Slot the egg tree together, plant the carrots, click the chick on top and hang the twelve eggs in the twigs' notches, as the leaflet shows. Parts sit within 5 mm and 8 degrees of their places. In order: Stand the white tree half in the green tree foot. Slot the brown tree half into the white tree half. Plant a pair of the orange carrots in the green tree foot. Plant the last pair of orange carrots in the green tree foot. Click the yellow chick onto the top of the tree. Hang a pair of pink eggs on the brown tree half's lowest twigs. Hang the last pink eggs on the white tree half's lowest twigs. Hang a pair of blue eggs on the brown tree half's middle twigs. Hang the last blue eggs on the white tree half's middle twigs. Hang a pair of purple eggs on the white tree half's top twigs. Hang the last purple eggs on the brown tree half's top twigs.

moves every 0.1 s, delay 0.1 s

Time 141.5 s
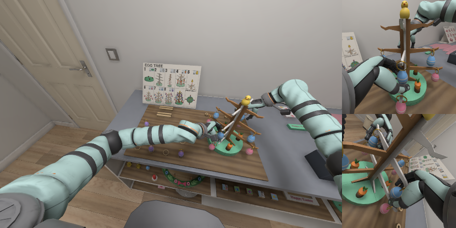C545 R591608349495600498408496540037t512515604i520564605m505565605e610572272 L553609323568572484463514408036t513485604i520436606m505436606e441593304 E510541

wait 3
R499486499 L491490501
R500472500500501500500t500498500i500502500m500501500 L481482503500499500500t500502500i500498500m500499500
R502464507499506499500 L470483506500495499500e476493503
R504460515498512498500 L462488507500491498500
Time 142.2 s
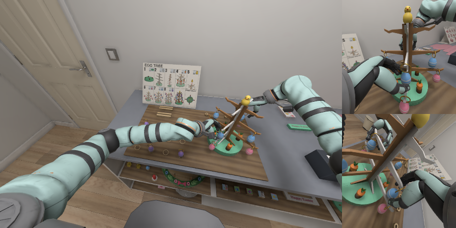C545 R591600350495600498409496541038t512514604i520565605m505565605e610567273 L548604324568572485464514408038t513486604i520435606m505435606e434590305 E510541

R504455521498516498500 L455495509500490498500
R503451523499517497500 L450501511500491498500
R499449522499518496500 L448504511501492498500e455502483
R493448520499518496500 L448505510501492498500e455499481
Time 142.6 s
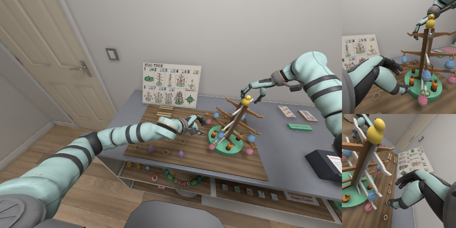C545 R594580360498600496421501562040t512513604i520566605m505565605e605553280 L528603329572569495478516404040t513487604i520434606m505435606e416592299 E510541

R482451514499518497500 L449507510500492498500e457498478
R471458507499517498500 L449507511500492498500e459496476
R460474496500514500500 L449506510499492498500e460493475
R452491485500510503500e512503492 L449506510498491498500e463490475
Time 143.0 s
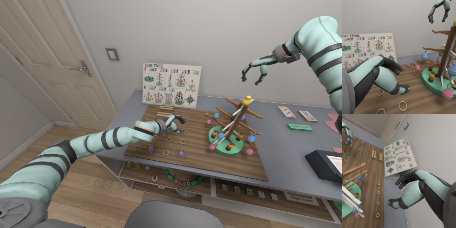C545 R584562365500600493440506580040t512513604i520566605m505565605e602544283 L506606334574567504491516402040t513487604i520434606m505435606e398591289 E510541

R451504478499506505500 L450505509497490499500e466487476
R452512476498504506500 L450504508496490499500e469483476
R453517476498502506500 L450504507494489499500e471480477
R454520477499501506500 L449505506493489500500
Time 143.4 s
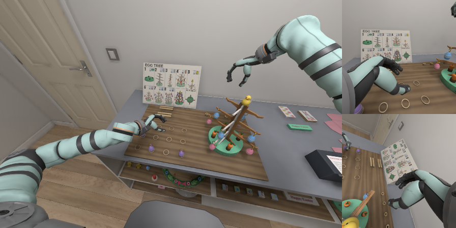C545 R563564357494600492448503585040t512513604i520566605m505565605e607548279 L483609339574566511506511401040t513487604i520434606m505435606e383583278 E510541

R455523477499501506500 L450509504494490501500
R456524477498501507500 L451512502495491501500
R456525477498501507500 L453517501496492502500
R457526478498501506500 L457523501497493502500
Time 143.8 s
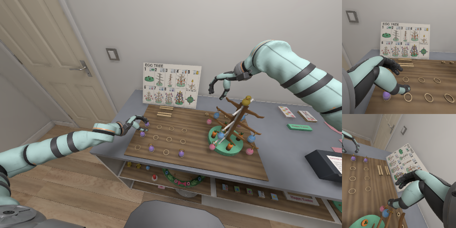C545 R543575347485598491450500587040t512513604i520566605m505565605e608555279 L461614341572568516520502402040t513487604i520434606m505435606e374574267 E510541

R458528480498501506500 L466532502499493503500
R458529481498502506500 L478538504499493503500e503521490
R459530483498502506500 L494533506499494502500e510527499
R460531484498502506500 L507524505500495501500e513528502
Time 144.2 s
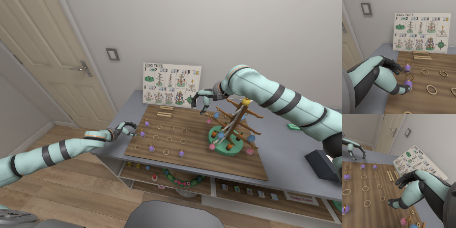C545 R523588339477597489453499588040t512513604i520566605m505565605e603564282 L448629343568570521530500405040t513487604i520434606m505435606e374581262 E510541

R460532484498503506500 L508512502e509518502
R461533484498503506500 L504502500500499500500e504507501
R461534485497503506500
R461534486497503506500
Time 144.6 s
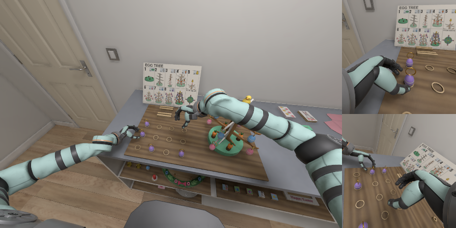C545 R505603332468594486456498590040t512513604i520566605m505566605e593576284 L450634344567571523533500406040t513487604i520434606m505435606e376586262 E510541

R462535487498504506500
R462536488498504506500
R464537489497504506500
R466537490497505505500
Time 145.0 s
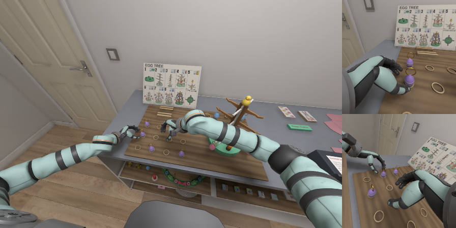C545 R487619327459590484461499592040t512513604i520566605m505566605e580591282 L450634345567571523533500406040t513487604i520434606m505435606e377586262 E510541

R473532491498504504500
R481524493499503503500
R491513496
hold
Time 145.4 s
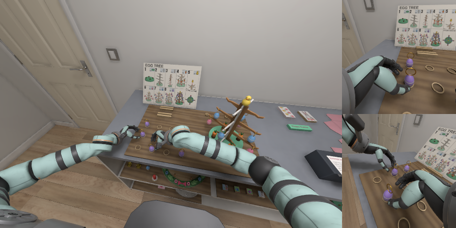C545 R476632324453587483466501594040t512513604i520566605m505566605e572599279 L450634345567571523533500406040t513487604i520434606m505435606e377586262 E510541

hold
hold
hold
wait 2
L502498499
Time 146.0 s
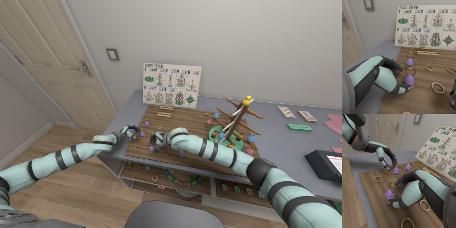C545 R476632324453587483466500594040t512513604i520566605m505566605e572599279 L450634345567571523533500406040t513487604i520434606m505435606e377586262 E510541

R502499500
hold
hold
hold
R498505497 L506503500
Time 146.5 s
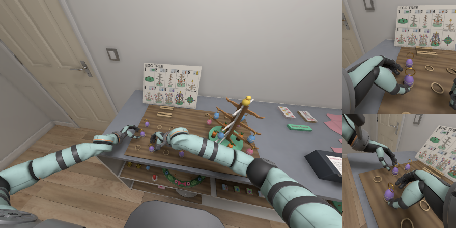C545 R476633325453587483466500594040t512513604i520566605m505566605e572599279 L450634345567571523533500406040t513487604i520434606m505435606e377586262 E510541

R495511496t500503500i500497500m500498500 L511509502t500497500i500504500m500503500
R494512496t500509500i500491500m500492500 L512510503t500494500i500506500m500506500
R494510496t500502500i500499500m500499500 L510508502i500506500
R497506497t500504500i499498500m500498500 L506503500t500495500i500507500m500506500
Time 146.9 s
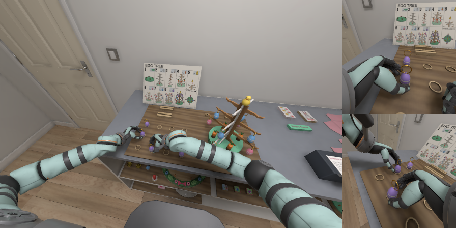C545 R474637324453587483467500594030t512518604i520561606m505561605e569601277 L454638346567570523533500406032t513483605i520439606m505439606e381592264 E510541

Rt500503500i500495500m500496500 Lt500496500m500505500
Ri500494500 L501498499t500496500
Rt500504500i500495500m500495500 Lt500499499i499502499m500501499
Rm500499500 L501499499t500497499i499503499m500502499
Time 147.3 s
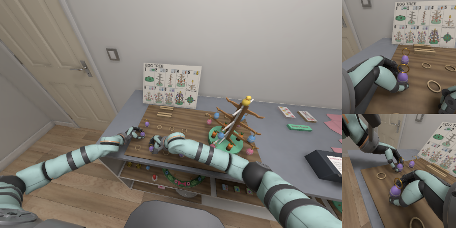C545 R473639323453587483466500594024t513520604i520557606m505558605e569602277 L455639346567571524533500406024t513480605i521443606m505443606e381592264 E510541

Rt500504499i499498499
R501497499t500505499i499496499m500498499 L501497499t500496499i500504499m500503499
R502488500500501500500 L501487498500501501500
R505476502500503500500 L501475498499503501500
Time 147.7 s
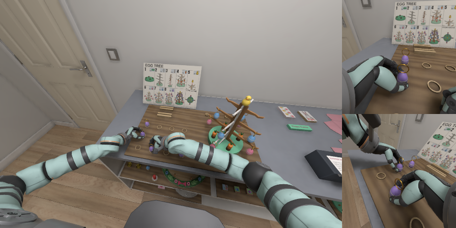C545 R473638323453587483467500594022t512522604i520556605m505557605e570601277 L455638346567571523533500406023t512479604i520444605m505443605e381591265 E510541

R514468507499506500500t501504499 L503463498497505501500t501496500
R524464514497509500500 L505453498496508502500i499502500e488451522
R531462518497510500500 L508448496495509503500
R534463519497510499500 L511446495495510504500
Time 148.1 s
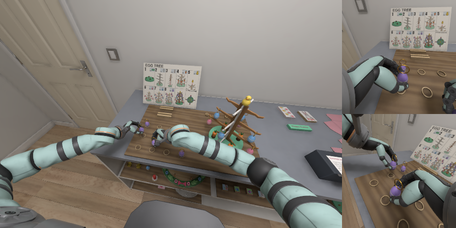C545 R481624328452586486477503597022t512521604i520556605m505557605e576596280 L457621345566573514525497403023t513480605i520445605m505444605e376572272 E510541

R536464520497510499500 L516447493495511504500
R537465519498509500500 L520449491495512503500
R538466519498508499500 L526452488496512503500
R538467519497508499500 L532457486498513502500
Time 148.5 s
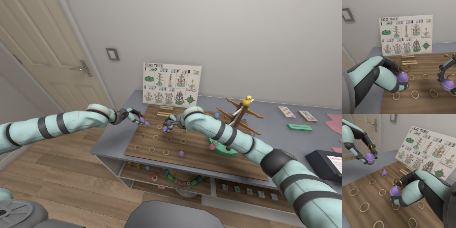C545 R496609337450586490491507599022t512521604i520556605m505556605e585586283 L464599342563577499509491401023t513479605i520444606m505444605e377556279 E510541

R539468519497508500500 L539464486499513501500
R541469518498507500500 L544471485499513501500
R542470517498506499500 L547478485500512500500
R543471516498506499500 L550483486501510499500
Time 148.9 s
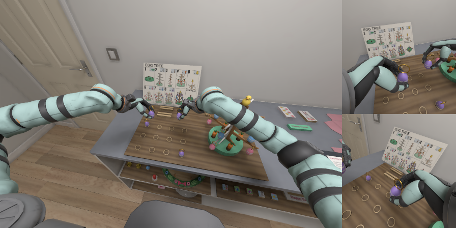C545 R514595346450586492503511599022t512521604i520556605m505556605e594576283 L481586335560579485490489401023t513479605i520444606m505444605e385555291 E510541

R543471515499506499500 L551488487501508498500
R544472515499506499500 L552492488501507498500
R545474514499505500500 L552495489501507497500
R546475512499504500500 L552497490501506497500
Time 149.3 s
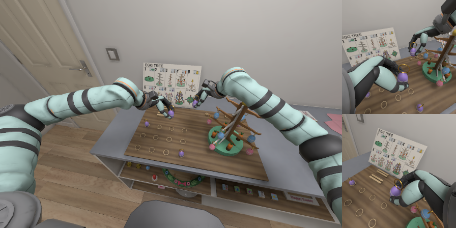C545 R533583353450586494512513598022t512521604i520556605m505556605e602567281 L503581330559578479478491403023t513479605i520444606m505444605e402559305 E510541

R547476511499504499500 L552499490501504497500
R548478511499504499500 L552501491501504496500
R548479510500504499500 L552502492501504496500
R548481508501503499500 L551503493501503496500
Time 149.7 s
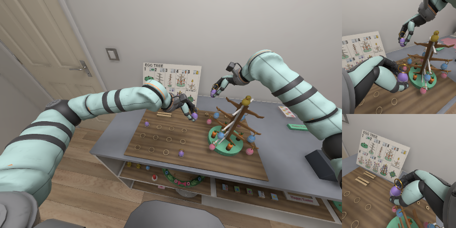C545 R554574359450587496517515597022t512521604i520556605m505556605e608560278 L527582326561575475470492405023t513479605i520444606m505444605e422564313 E510541

R549484506501503499500 L551504493501503495500
R550487505501503499500 L549504493501504495500
R551491503502503499500 L540504495501504496500
R551496499503504499500 L528503498501503497500
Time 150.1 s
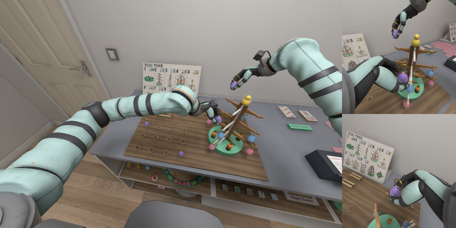C545 R576568362451587499522513597022t512521604i520556605m505556605e612557273 L549584323563572471463495407023t513479605i520444606m505444605e441568315 E510541

R546507492504505499500 L514501499500502498500t499496499i500503499m500501500
R539518485505506499500
R520529477505509499500e520525466
R500534471505511499500 L498498499
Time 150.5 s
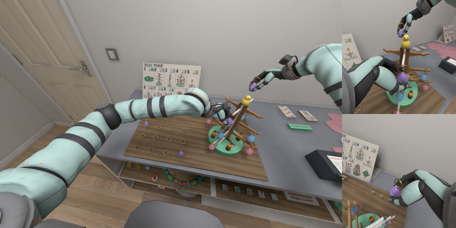C545 R596574358452587509530507595022t512521604i520556605m505556605e621563261 L554585323563571470461496408023t512480604i520445605m505444605e444569314 E510541

R487527474503510499500
R483518480501508500500
R488509490500505500500
R495502497499501500500 Lt502495499i500502500
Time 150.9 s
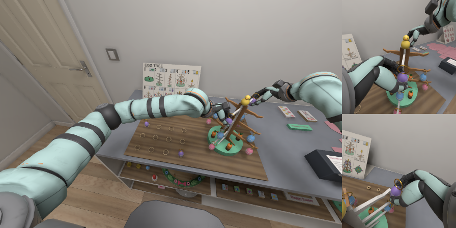C545 R591585349455587520544502590022t512521604i520556605m505556605e625568252 L554585323564571470461496408022t512480604i520445605m505444605e444569315 E510541

hold
hold
hold
hold
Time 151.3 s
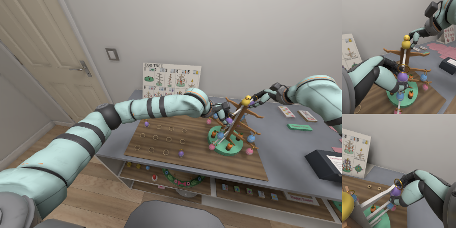C545 R591585349455587519544503590022t512521604i520556605m505556605e625568252 L555585323564571470461496408022t513479604i521444606m505444605e444569314 E510541

hold
hold
R497498499 L498499500
R497498499 L497499500
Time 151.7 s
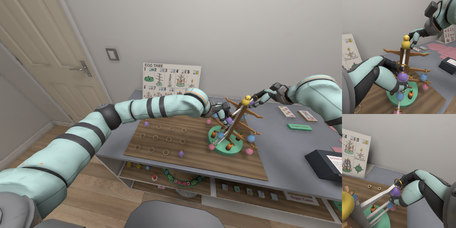C545 R591585349455587519544503590022t512521604i520556605m505556605e625568252 L554585323564571470461496408022t513479604i521444606m505444605e444569315 E510541

hold
R498498499
hold
hold
R495500496 L502501502
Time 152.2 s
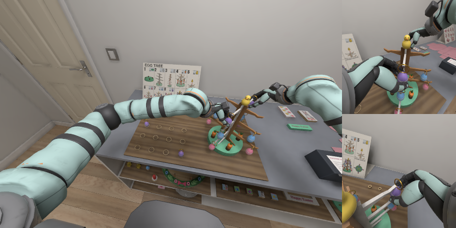C545 R591585349455587519544503590022t512521604i520556605m505556605e625568252 L554585323564571470461496408022t513479604i521444606m505444605e444569315 E510541

R491503494499501500500 L506504505500500499500
R489504493 L508505506
R489504492 L507505506500500499500
R492505494 L505506504
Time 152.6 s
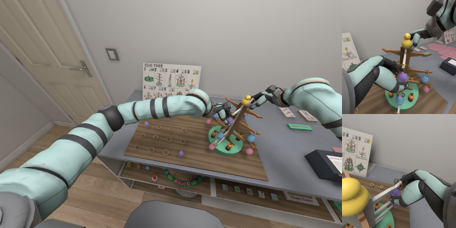C545 R587587346455587519544504589022t512521604i520556605m505556605e625569251 L558588326564570469461496408022t513479604i521444606m505444605e447571314 E510541

R495506496 L503506502
R497503497 L500503501
hold
R498498499
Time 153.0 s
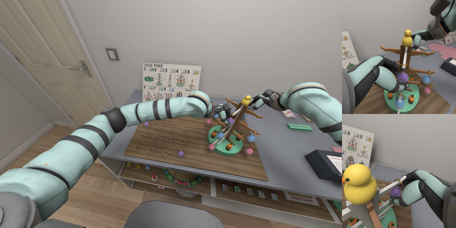C545 R586589345455587519544504589022t512521604i520556605m505556605e625570250 L559590327564570469461496408022t513479604i521444606m505444605e448572314 E510541

hold
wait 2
Rt500503500i500499500m500499500 Lt500498500i500502500m500501500
Rt501500500i500499500m500499500 Lt499500500i499500500m500501500
Rt500499500i500501500m500501500 Lt500501500i500499500m500499500
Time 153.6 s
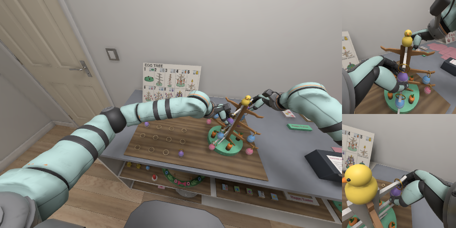C545 R586589345455587519544504590023t512521604i520556606m505557605e625570250 L559590327564570470461496408023t513479604i521444606m505444605e448572314 E510541

Rt500498500i500502500m500502500 Lt500502500i500498500m500498500
Rt500498500i500503500m500503500 Lt500502500i500497500m500497500
Rt500497500i500503500m500503500 Lt500503500i500497500m500496500
Rt500495500i500506500m500505500 Lt500505500i500493500m500494500
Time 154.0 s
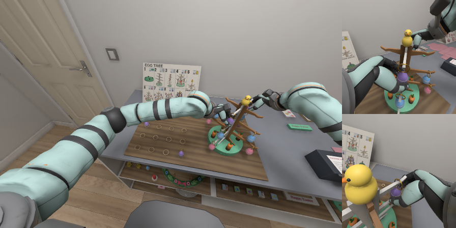C545 R586589345455587519544504590027t512519605i520559606m505559605e625570250 L559590327564570470461496408027t513481604i521441606m505441605e448572314 E510541

Lt500504500i500494499
Rm500503500 Lt500502500i499496499
Li499499500
hold
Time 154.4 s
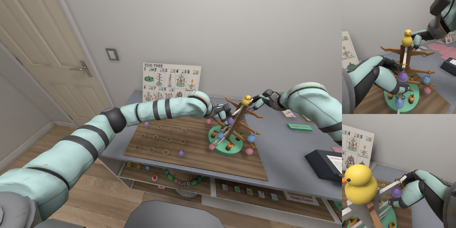C545 R586589345455587519544504590037t512515604i520564606m505564605e625570250 L559590327564570470461496408037t513485604i520435606m505436605e448572314 E510541

hold
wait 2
R504488497 L491490503
R510476495t500498500i500502499m500502500 L481483507t500502500i500499500m500498500
R514467496 L468491509500501500500
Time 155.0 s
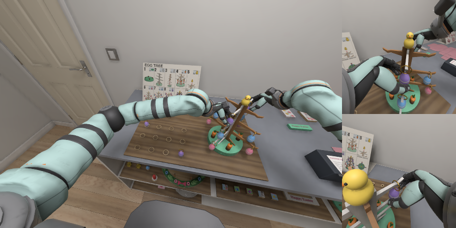C545 R588585344455587519544504590037t512514604i520564605m505564605e626567249 L555587329565570470461496408038t513486604i520435606m505436605e444570314 E510541

R516461500499499499500i500501500 L458504511500503501500
R513455507498498498500 L452511513500503501500
R507453513498498498500 L449514514500503501500
R490459516498498498500 L449515515500503501500
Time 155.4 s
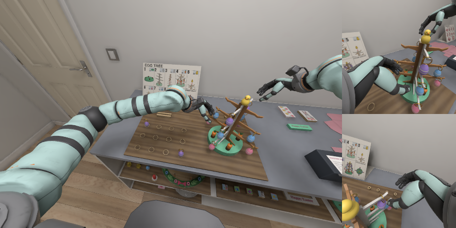C545 R594566348456588515542505590040t512513604i520565605m505566605e626556255 L535591334562571468458496409040t513487604i520435606m505434605e426572312 E510541

R472469516498499498500 L449514515500503501500
R458484510 L448514515
R450499502e485502522 L448514515501502501500
R449508497501501500500 L449513514501503502500
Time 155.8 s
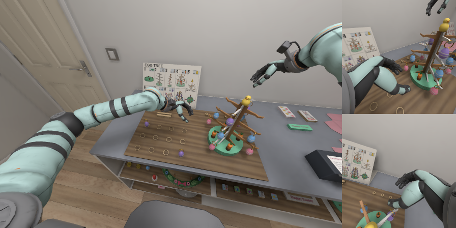C545 R578560352458590513542506591040t512513604i520565605m505566605e619552266 L513597341561572466455496411040t513487604i520435606m505434605e408572305 E510541

R451513495 L450512515501503502500
R452518492500501501500 L451512516501503501500
R453521490500501501500 L451513516501504502500
R455523488501501501500 L451513517502504502500
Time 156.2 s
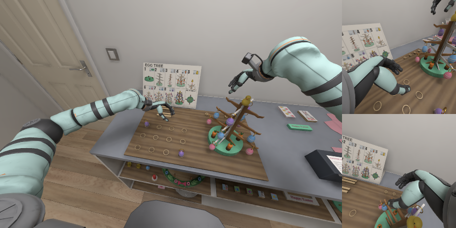C545 R557568350457589515544506590040t512513604i520565605m505566605e614555272 L491604349557574464450496413040t513487604i520435606m505434605e396572298 E510541

R457524485501501502500 L451513518503504502500
R460527483 L452513518503505503500
R463530481501500501500 L453514519503505504500
R467532478e488524506 L456518521504505504500
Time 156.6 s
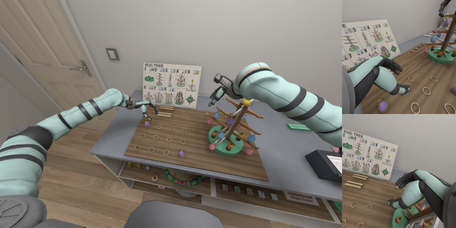C545 R539580343456588517545505589040t512513604i520565605m505566605e609561277 L469610358552577464445498417040t513487604i520435606m505434605e392574293 E510541

R471534476501500501500e488527504 L461522522505505505500
R475536474501500501500 L471530522506506506500
R478537472501500501500 L482537520506506507500
R481538471501500500500 L495535511505505507500
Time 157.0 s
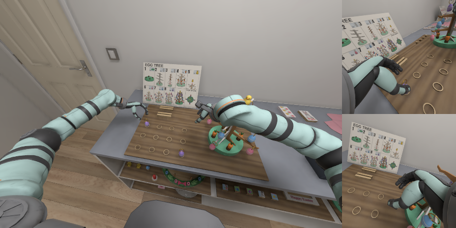C545 R527596332455587519545504589040t512513604i520565605m505566605e605573277 L455624368543583466437500422040t513487604i520435606m505434605e399580296 E510541

R484539470501499500500 L504528502504503505500
R486540470502499500500 L506515498
R488541472
R488542475501499500500 L501499498501500501500
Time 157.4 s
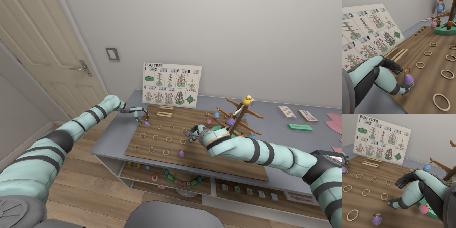C545 R520615320455587520544502590040t512513604i520565605m505566605e601588272 L456632368539586467435500424040t513487604i520435606m505434605e402583297 E510541

R488542478501499500500e493526484
R490536486e492519489
R491526494501500500500e493513494
R495514497
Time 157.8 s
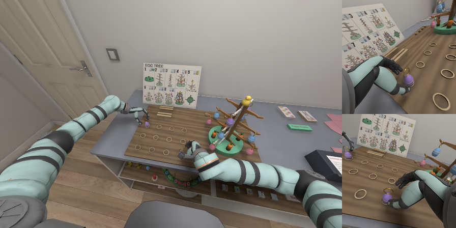C545 R515631314455587521543500590040t512513604i520565605m505566605e597598267 L456633369538587468435500424040t513487604i520435606m505434605e402584297 E510541

hold
hold
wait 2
L501498499
R502499499 L503498499
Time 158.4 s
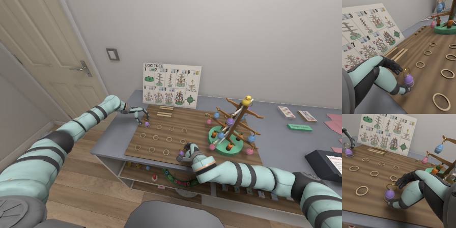C545 R515632314455587521543500590040t512513604i520565605m505566605e597598267 L456633369538587468435500424040t513487604i520435606m505434605e402583297 E510541

L503498498
hold
R501498499
hold
R500499500
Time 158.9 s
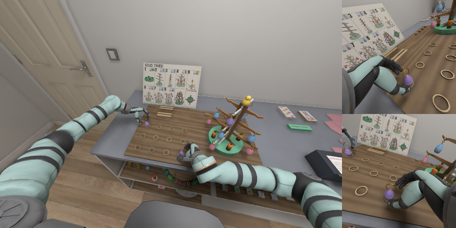C545 R515632314455587521543500590040t512513604i520565605m505566605e597598267 L456633368538587468435500424040t513487604i520435606m505434605e402584297 E510541

R498505501 L503504497500501500500
R495511501t501503500i500498500m500498500 L506510495t500497500i500503500m500503500
R494512502t501508500i500492500m500493500 L506512494t500492500i500506500m500508500
R494511502i500495500m500490500 L505510495t500495500i500506500m500505500
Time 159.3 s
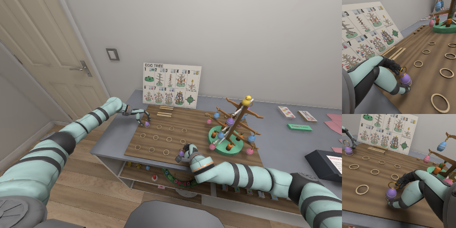C545 R513637315455587521544500590035t513515605i520563606m505563605e595600267 L458637367538586467435500424034t513484605i520437606m505437606e403586297 E510541

R496506501t500505500i500494500m500495500 L504505496t500495500i500507500m500506500
Rt500504500i500495500m500496500 Lt500496500m500505500
Rt500504500 Lt500496500
Rt500503499i500499499 Lt500499499i500502499m500501499
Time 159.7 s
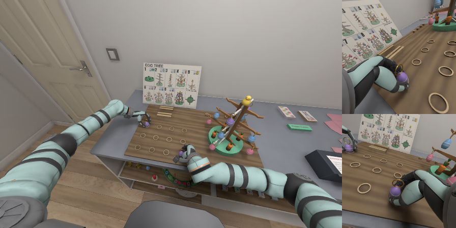C545 R512638315455587521543500590024t513520605i520557606m505557605e594601267 L459638366538587467435500424024t513480605i520444606m505443606e404587296 E510541

Lt500497499i500503499m500501499
Rt500505499i500497499m500497499
R501498499 L501497499t500495500i500503500m500502500
R501489499500498501500e504493505 L502488499500499500500
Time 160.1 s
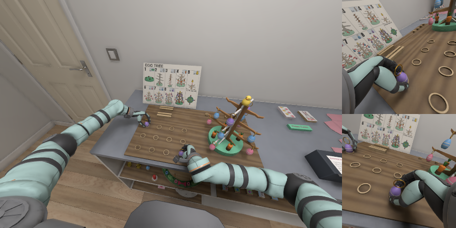C545 R512638315455587521543500590023t513521604i520557605m505556605e594601267 L459638366538587467435500424023t513480604i520445605m505443605e404587296 E510541

R501477499499497500500e506486509 L504477498500497500500t500496499
R504465500494494499500e509477514 L515469497501493500500
R507456500488491499500e513465519 L527464496502490499500
R511451499485490499500e515456521 L537465495503489498500
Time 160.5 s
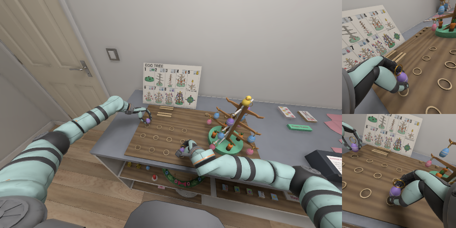C545 R513625315454589509535508593023t513521605i521556605m505556605e598591273 L466626366541587473443502418023t513480604i520445606m505443606e399581296 E510541

R515449499484491498500 L543466495504488498500
R519448497484491498500 L546470495504488497500
R523448495485491499500 L548473496504488496500
R529451493487492499500 L549476496504488497500
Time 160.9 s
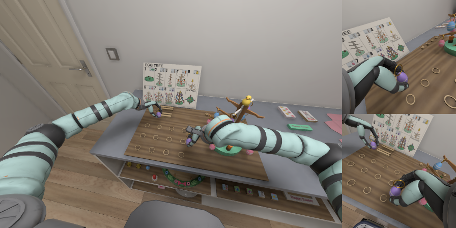C545 R521603313457589483523529593023t513521605i521556605m505556605e606569277 L485613365548586486459509409023t513480604i520445606m505444606e400575299 E510541

R534454491490492499500 L550478496503488497500
R538458490494492500500 L551480495502487498500
R542463489496492500500e528478471 L551481494501488498500
R545468488499491501500e528485464 L551480493500489499500
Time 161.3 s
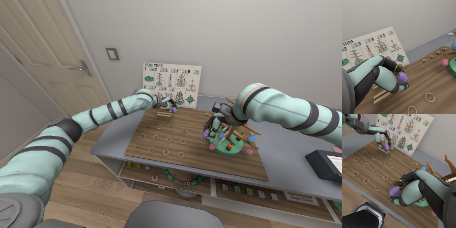C545 R537585309460587470512538592023t513521605i521556605m505556605e618554268 L508605364553585498476512404023t513480604i520445606m505444606e414577306 E510541

R547472487501491502500e529489457 L550480492499489500500
R550477487503491503500 L549480491498490501500
R552481487505491503500 L549479489497491501500
R553484487507491504500 L549478489497491501500
